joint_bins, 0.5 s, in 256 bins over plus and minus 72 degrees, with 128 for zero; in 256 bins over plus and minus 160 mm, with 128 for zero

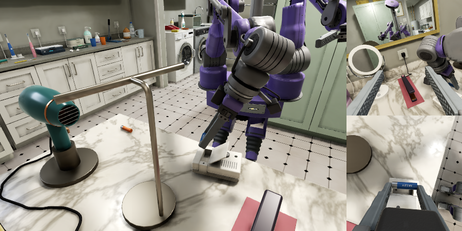R joints -27 43 93 -29 91 111, 565 11 913, 6 -44 -90, -99 -14 0, 49. L joints 33 -16 112 95 54 76, 445 251 1134, 93 -37 -7, -37 -92 -14, 80. Torso joints 268. Camera 974 143 1205, -77 -43 -47, -47 88 -4

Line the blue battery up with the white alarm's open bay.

127 130 128 128 129 130 118 128 128 128 128 128 128 255 128
